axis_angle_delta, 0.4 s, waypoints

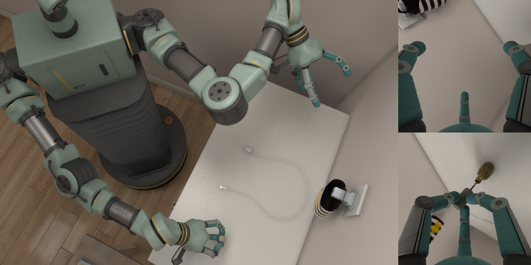R 664 221 116, 28 61 -74, -95 5 -32, 15, tips 0 -18 146, 10 6 144, -16 9 146. L 374 621 329, 71 33 -63, -56 -27 -78, 134, tips 0 75 147, 65 -38 146, -65 -37 147. Camera 647 180 1111, -31 9 -95, 32 95 -1

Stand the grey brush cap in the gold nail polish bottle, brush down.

right position: -0.1 -0.1 -1.1; gripper: 0.1; thumb: 0.0 0.4 -0.2; index: 0.0 0.0 0.0; middle: 0.4 -0.5 -0.2
left position: 0.0 0.0 0.0; rotation: 0.20 -0.14 0.97 0.7; gripper: 13.3; thumb: 0.0 0.0 0.0; index: 0.0 0.0 0.0; middle: 0.1 0.0 0.0
